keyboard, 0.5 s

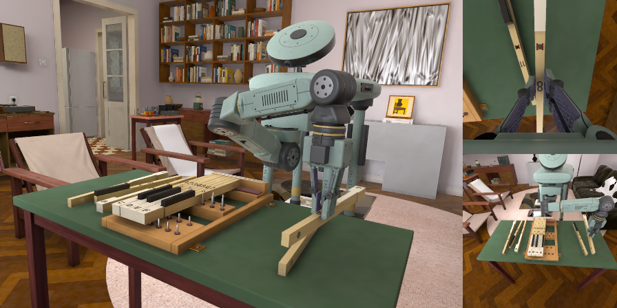R 199 229 662, 0 100 0, 78 0 -63, 14. Base. Camera 1229, 1 18 98, 100 -4 0

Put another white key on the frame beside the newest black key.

> a59 r17 w65 e36 x14
